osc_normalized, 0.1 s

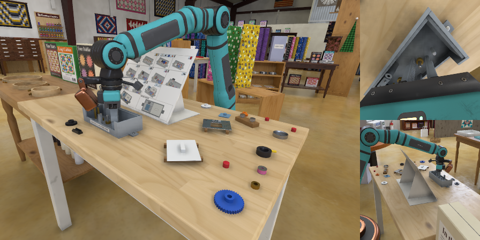R 812 -124 17, 0 0 -100, 64 77 0, 25. Base. Camera 1200 398 277, -78 -51 -36, -56 83 4

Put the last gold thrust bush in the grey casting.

[0.000, 0.005, 0.067, 0.000, 0.000, 0.000, 0.44, 0.000, 0.000, 0.000]
